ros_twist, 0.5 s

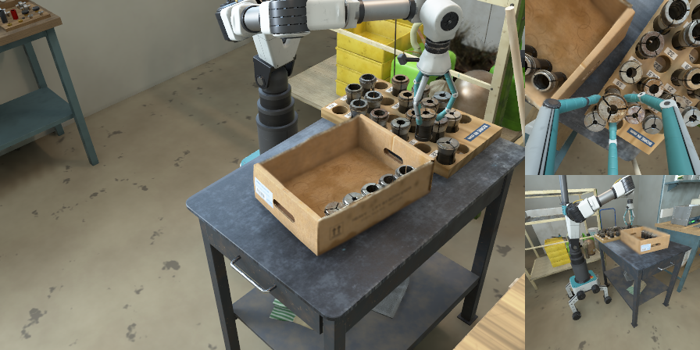R 658 -40 921, -2 -1 -100, -7 100 -1, 49, tips 0 -31 198, 27 15 199, -26 16 199. Base. Camera 1325 -1201 1771, -60 50 -62, 68 73 -8

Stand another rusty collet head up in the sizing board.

twist: {linear: {x: 0.001, y: 0.001, z: -0.093}, angular: {x: 0.00, y: 0.00, z: 0.00}}
gripper: {position: 0.034}
thumb: {thumb_x: 0.000, thumb_y: 0.000, thumb_z: 0.000}
index: {index_x: 0.000, index_y: 0.000, index_z: 0.000}
middle: {middle_x: 0.000, middle_y: 0.000, middle_z: 0.000}
cmd_vel: {linear: {x: 0.000, y: 0.000}, angular: {z: 0.000}}
